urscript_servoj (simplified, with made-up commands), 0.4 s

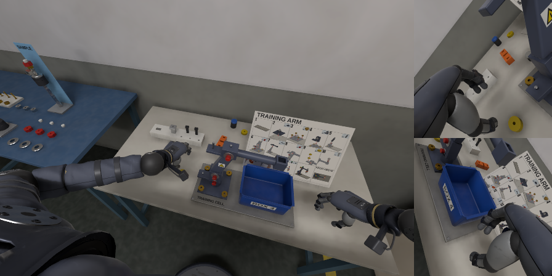R joints 74 76 -107 115 71 -25 -1, 431 -280 203, 0 0 -100, 71 71 0, 41, tips 15 18 124, 23 75 125, 6 75 126, -10 40 66, -21 39 60. L joints 19 60 -54 116 2 -49 61, 494 267 171, 25 8 -97, -96 17 -23, 55, tips 15 -12 124, 24 -82 126, 6 -82 125, -10 -41 66, -21 -39 60. Torso joints 841. Base. Head 19 48. Camera 124 26 790, 63 22 -75, 33 -94 0
right: servoj([1.2844, 1.3331, -1.8729, 2.0146, 1.2406, -0.4382, -0.0185])
right: rq_move(145)
right: set_thumb([0.015, 0.018, 0.124])
right: set_index([0.023, 0.075, 0.125])
right: set_middle([0.006, 0.075, 0.126])
right: set_ring([-0.010, 0.040, 0.066])
right: set_little([-0.021, 0.039, 0.060])
left: servoj([0.3359, 1.0438, -0.9408, 2.0193, 0.0287, -0.8546, 1.0729])
left: rq_move(109)
left: set_thumb([0.015, -0.012, 0.124])
left: set_index([0.024, -0.082, 0.126])
left: set_middle([0.006, -0.082, 0.125])
left: set_ring([-0.010, -0.041, 0.066])
left: set_little([-0.021, -0.039, 0.060])
set_torso([0.841])
set_base([0.000, 0.000, 0.0000])
set_head([0.3374, 0.8456])

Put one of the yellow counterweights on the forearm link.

right: servoj([1.2842, 1.3338, -1.8732, 2.0149, 1.2415, -0.4377, -0.0195])
right: rq_move(146)
right: set_thumb([0.016, 0.018, 0.124])
right: set_ring([-0.010, 0.040, 0.067])
left: servoj([0.4495, 0.9446, -1.0562, 1.6615, 0.3282, -0.6825, 0.9318])
left: set_middle([0.006, -0.081, 0.126])
left: set_little([-0.021, -0.039, 0.059])
set_base([0.000, 0.000, -0.0001])
set_head([0.3361, 0.8451])
